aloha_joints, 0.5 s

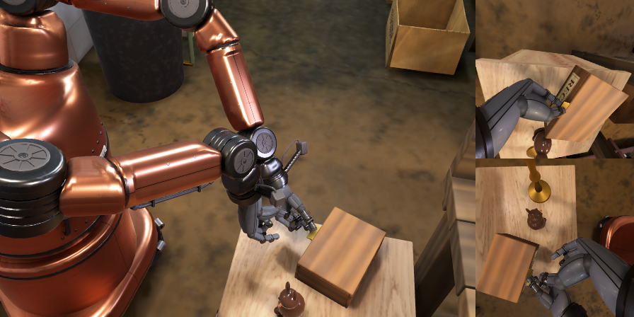R joints 19 85 53 77 77 -60 19, 621 -5 698, 65 46 -60, -35 -52 -78, 21, tips 13 17 105, 13 63 105, 5 37 63, -8 34 55. L joints 14 84 16 69 40 -10 91, 672 67 621, 88 -42 -23, 21 -9 97, 0, tips 13 -33 105, 14 -47 106, 5 -38 53, -9 -36 47. Torso joints 18. Camera 704 -479 1394, -23 64 -73, 94 33 0
[0.237, 1.467, 0.275, 1.211, 0.692, -0.173, 1.584, 0.00, 0.013, -0.033, 0.105, 0.014, -0.047, 0.106, 0.005, -0.038, 0.053, -0.009, -0.036, 0.047, 0.327, 1.490, 0.919, 1.339, 1.347, -1.045, 0.339, 0.26, 0.013, 0.017, 0.105, 0.013, 0.063, 0.105, 0.005, 0.037, 0.063, -0.008, 0.034, 0.055, 0.018]

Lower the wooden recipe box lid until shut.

[0.320, 1.440, 0.356, 1.322, 0.607, -0.250, 1.580, 0.15, 0.013, -0.023, 0.104, 0.013, -0.055, 0.105, 0.005, -0.038, 0.059, -0.009, -0.034, 0.053, 0.335, 1.445, 0.928, 1.424, 1.349, -1.069, 0.394, 0.32, 0.013, 0.013, 0.105, 0.013, 0.066, 0.105, 0.005, 0.037, 0.063, -0.008, 0.034, 0.055, 0.018]
